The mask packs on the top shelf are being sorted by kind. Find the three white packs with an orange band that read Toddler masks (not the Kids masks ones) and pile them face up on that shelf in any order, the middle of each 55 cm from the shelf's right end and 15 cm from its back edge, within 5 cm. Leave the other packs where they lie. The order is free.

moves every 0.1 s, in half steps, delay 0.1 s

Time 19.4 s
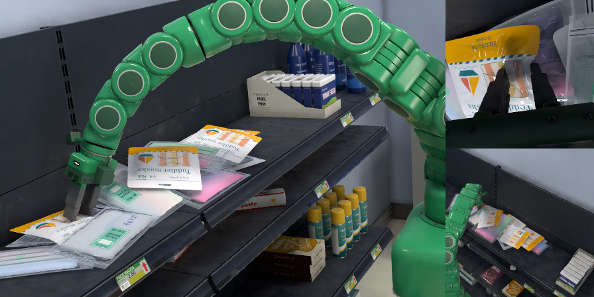C516 R411631587459591490551532580033e499541602

hold
R499500502500500500497
hold
R500502500502500501497
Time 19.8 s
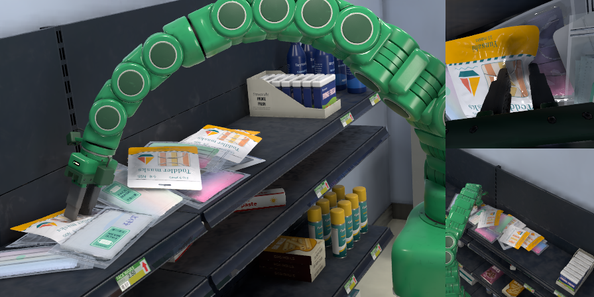C516 R411631588459591490552532580029e499541602

hold
R500502500500500500497
hold
R499502502501500498497
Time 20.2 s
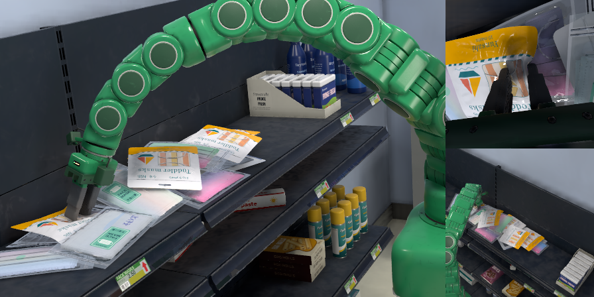C516 R411631587459591491551532580025e499540602

hold
R500502500500500500497
hold
R501500503500500500497
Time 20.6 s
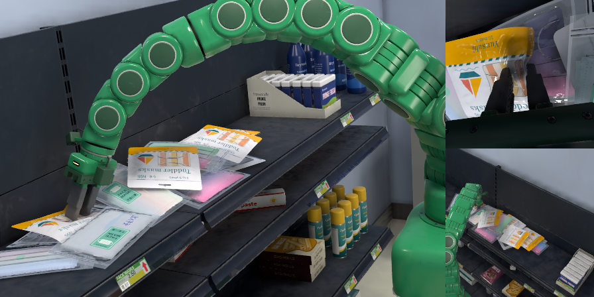C516 R411631587459591490552531580022e499541602

hold
R500502500500500500497
R500502500
R499502502502500501497
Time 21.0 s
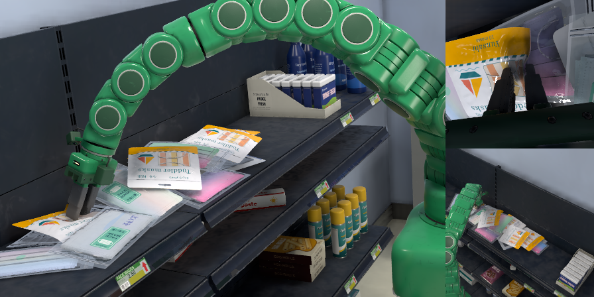C516 R411631587459591490551532580019e499541602

hold
R500502500501500498497
hold
R501502503500500500497
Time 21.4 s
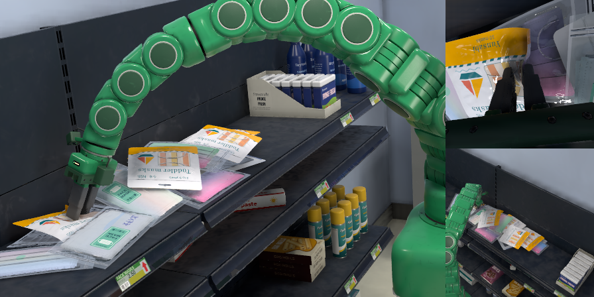C516 R411631587459591491551531580016e499541602

R501502503
R500502500500500500497
R500502500
R499502502501500498497
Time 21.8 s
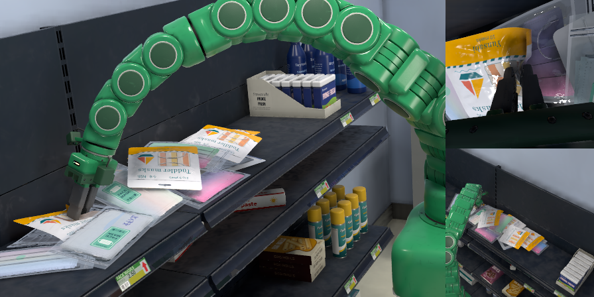C516 R411631587459591490551532580013e499541602

hold
R502502501500500500497
hold
hold
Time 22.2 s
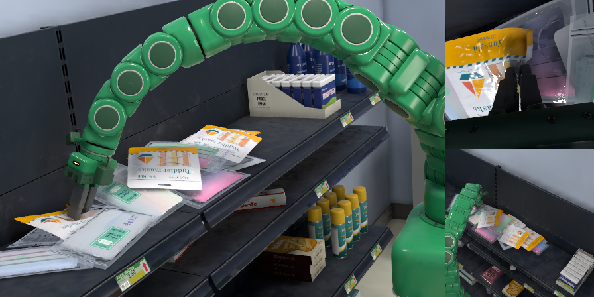C516 R411631587459591490551532580010e499541602

R499502502
R499502502503500499497
R499502502503500499507
R499502502500500500507
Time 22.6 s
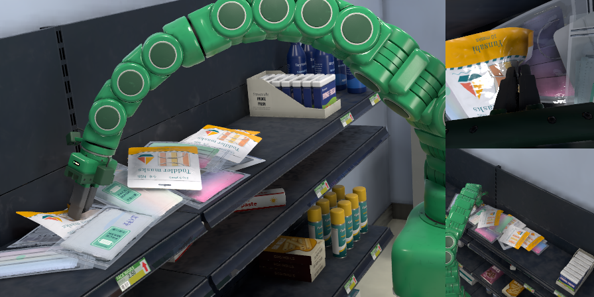C516 R411631587459591490551531580008e499541602

R502502501500500500507
R502502501500500500507
hold
R499502502
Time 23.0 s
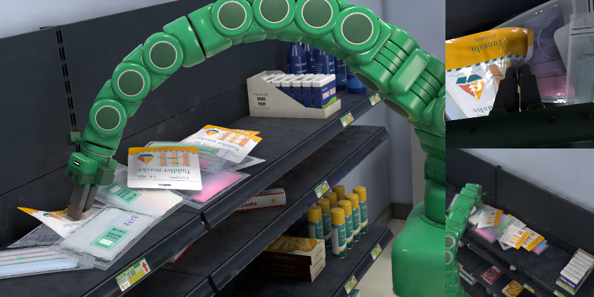C516 R411631587459591490551532580008e499540602

hold
hold
hold
hold
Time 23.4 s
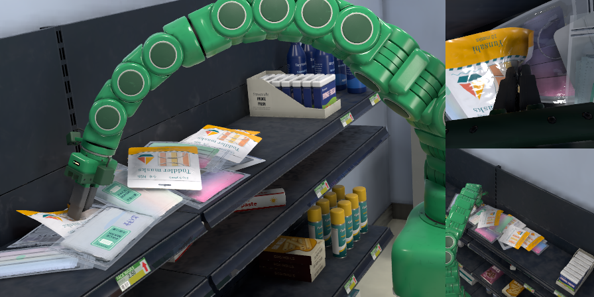C516 R411631587459591490551532580008e499541602

hold
hold
R499484515506500508500
R499466527507498517500
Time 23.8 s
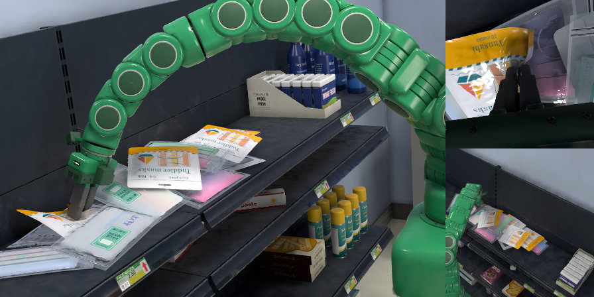C516 R411631587459591490551532580008e499541602

R501456530506498519507
R503452528503500516507
R508442526501504511507
R516436522496508507507
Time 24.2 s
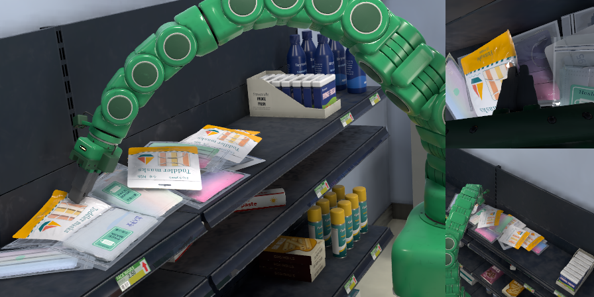C516 R411622593448585493546535581004e506534606

R520432517491510503507
R521430511487512502500
R528424503483516501500
R535418497480520497500
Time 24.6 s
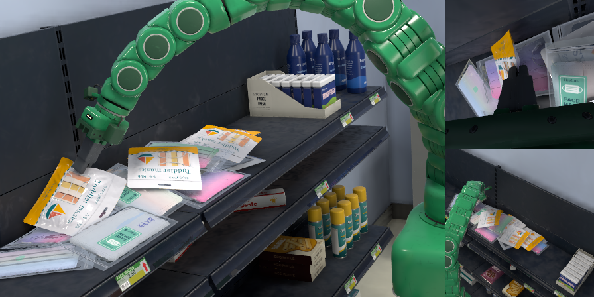C516 R415608597444582492551542575002e515525610

R534418492479520495500
R535418491476520496500
R535422491478520497500
R531432489480518496500
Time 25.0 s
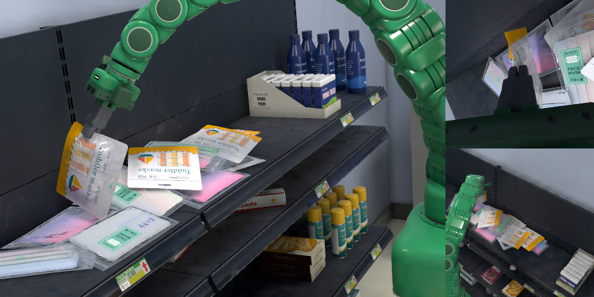C516 R422589596444582488562552559002e525515613

R524450491484514497500
R516464495488510498500
R507480498
hold
